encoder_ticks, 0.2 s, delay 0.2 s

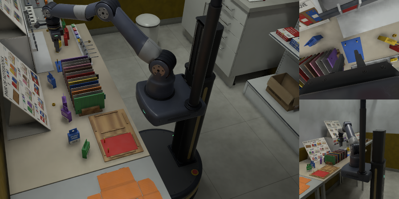R joints 44 58 42 0 80 -45, 508 -426 143, 0 1 -100, 2 -100 -1, 34. Torso joints 507. Base. Camera 644 1136 1182, -31 -66 -68, -93 36 7
2544,2713,2530,2048,2954,1541,34,507,0,0,2048

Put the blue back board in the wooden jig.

2546,2759,2533,2046,2902,1545,82,507,0,0,2048
